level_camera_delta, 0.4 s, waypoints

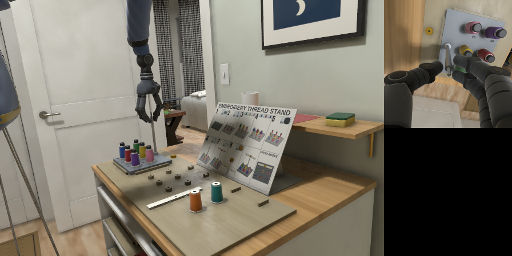R -209 205 1239, -1 100 -1, -75 -1 -66, 16, tips 0 -20 177, 15 18 178, -15 19 178. Camera 422, -2 21 98, 100 8 0

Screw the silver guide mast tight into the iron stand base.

R498500494501403500499t500500500i500500500m500500500
